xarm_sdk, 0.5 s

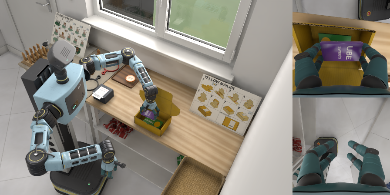R 456 -295 201, 0 0 -100, 1 -100 0, 32, tips 19 -24 131, 19 24 131, -19 23 131, -19 -24 131. L 504 236 110, -2 0 -100, -99 15 2, 94, tips 19 56 131, 19 -55 131, -19 -54 131, -19 56 131. Base. Camera 820 -883 1492, -20 66 -72, 95 32 3
right.set_servo_cartesian([455.5, -295.1, 200.6, 180.0, 0.0, 0.7])
right.set_gripper_position(241)
right.move_thumb(18.5, -24.0, 131.3)
right.move_index(18.6, 23.9, 131.1)
right.move_middle(-18.6, 23.4, 131.2)
right.move_ring(-18.6, -23.9, 130.9)
left.set_servo_cartesian([504.0, 236.4, 110.3, 179.1, -0.2, -98.7])
left.set_gripper_position(716)
left.move_thumb(18.6, 55.7, 131.3)
left.move_index(18.6, -54.6, 131.3)
left.move_middle(-18.6, -54.4, 131.4)
left.move_ring(-18.6, 55.9, 131.4)
base.move(0.0, 0.0, 0.0)

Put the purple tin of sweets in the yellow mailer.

right.set_servo_cartesian([455.1, -295.3, 200.6, 180.1, 0.0, 0.7])
right.set_gripper_position(240)
right.move_thumb(18.5, -23.8, 131.3)
right.move_index(18.6, 24.0, 131.2)
right.move_middle(-18.6, 23.7, 131.2)
right.move_ring(-18.6, -24.4, 131.7)
left.set_servo_cartesian([525.7, 230.9, 110.6, 179.9, -0.2, -103.4])
left.set_gripper_position(605)
left.move_thumb(18.7, 38.6, 133.2)
left.move_index(18.6, -26.1, 131.9)
left.move_middle(-18.6, -26.9, 132.0)
left.move_ring(-18.6, 26.7, 133.0)
